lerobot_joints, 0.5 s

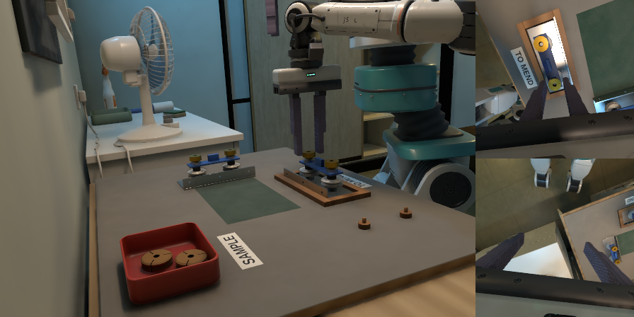R joints 131 10 -94 85 -50 97 -104, 372 8 353, 0 0 -100, 0 100 0, 128. L joints -33 77 36 133 83 -99 -35, 287 392 87, 0 0 -100, 94 34 0, 35. Torso joints 316. Base. Camera 295 1189 273, 17 -95 -24, -98 -16 -8
{"right_j1.pos": 131.0, "right_j2.pos": 10.1, "right_j3.pos": -94.0, "right_j4.pos": 84.6, "right_j5.pos": -50.1, "right_j6.pos": 97.0, "right_j7.pos": -104.4, "right_grip.pos": 100, "left_j1.pos": -33.2, "left_j2.pos": 76.7, "left_j3.pos": 35.8, "left_j4.pos": 132.9, "left_j5.pos": 83.0, "left_j6.pos": -98.6, "left_j7.pos": -35.0, "left_grip.pos": 27, "t1.pos": 316.3, "forward.pos": 0.0, "left.pos": 0.0, "turn_left.pos": 0.0}

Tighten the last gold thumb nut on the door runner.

{"right_j1.pos": 131.0, "right_j2.pos": 10.1, "right_j3.pos": -94.0, "right_j4.pos": 84.6, "right_j5.pos": -50.1, "right_j6.pos": 97.0, "right_j7.pos": -104.4, "right_grip.pos": 100, "left_j1.pos": -32.1, "left_j2.pos": 76.5, "left_j3.pos": 34.8, "left_j4.pos": 132.9, "left_j5.pos": 83.0, "left_j6.pos": -99.0, "left_j7.pos": 24.8, "left_grip.pos": 27, "t1.pos": 316.4, "forward.pos": -0.1, "left.pos": 0.0, "turn_left.pos": 0.0}
